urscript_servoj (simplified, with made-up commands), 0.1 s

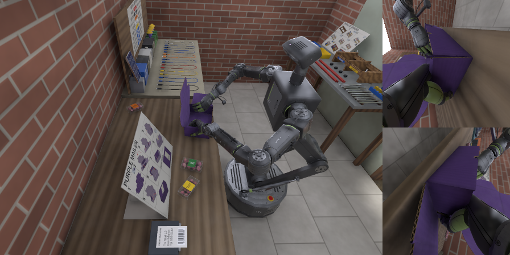R joints 58 54 -75 116 29 -38 -21, 535 -150 29, 79 -16 -59, 16 99 -6, 0, tips 16 36 123, 23 47 124, 7 49 124, -13 50 122, -28 49 110. L joints 74 46 -88 100 82 -28 -61, 550 82 30, 66 -12 -74, 15 99 -3, 17, tips 15 -32 125, 21 -66 125, 4 -61 126, -13 -59 122, -28 -60 109. Torso joints 307. Base. Camera 561 972 905, 0 -73 -68, -100 -4 4
right: servoj([1.0095, 0.9511, -1.3153, 2.0293, 0.5037, -0.6634, -0.3699])
right: rq_move(255)
right: set_thumb([0.016, 0.036, 0.123])
right: set_index([0.023, 0.047, 0.124])
right: set_middle([0.007, 0.049, 0.124])
right: set_ring([-0.013, 0.050, 0.122])
right: set_little([-0.028, 0.049, 0.110])
left: servoj([1.2919, 0.8035, -1.5355, 1.7522, 1.4331, -0.4858, -1.0668])
left: rq_move(211)
left: set_thumb([0.015, -0.032, 0.125])
left: set_index([0.021, -0.066, 0.125])
left: set_middle([0.004, -0.061, 0.126])
left: set_ring([-0.013, -0.059, 0.122])
left: set_little([-0.028, -0.060, 0.109])
set_torso([0.307])
set_base([0.000, 0.000, 0.0000])

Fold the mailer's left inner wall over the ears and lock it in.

right: servoj([1.0118, 0.9497, -1.3315, 2.0063, 0.5431, -0.6593, -0.3814])
right: set_thumb([0.018, 0.063, 0.111])
right: set_index([0.019, 0.036, 0.116])
right: set_middle([0.005, 0.040, 0.119])
right: set_ring([-0.012, 0.043, 0.118])
right: set_little([-0.028, 0.050, 0.109])
left: servoj([1.2891, 0.8038, -1.5350, 1.7496, 1.4375, -0.4814, -1.0752])
left: rq_move(218)
left: set_thumb([0.015, -0.033, 0.124])
left: set_index([0.021, -0.065, 0.125])
left: set_middle([0.004, -0.059, 0.125])
left: set_ring([-0.013, -0.058, 0.122])
set_base([0.000, 0.000, 0.0001])
